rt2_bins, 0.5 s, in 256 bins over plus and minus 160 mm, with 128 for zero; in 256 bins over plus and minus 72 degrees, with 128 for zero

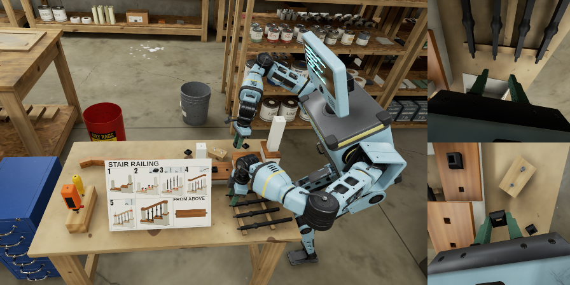R 505 -129 121, 13 10 -99, 21 -97 -7, 31. L 581 192 99, 18 1 -98, 1 100 1, 44. Base. Camera 800 910 1058, -12 -74 -66, -99 11 7

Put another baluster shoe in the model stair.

0 139 175 163 122 119 93 255 128 128 128 128 128 128 153 128 128 128
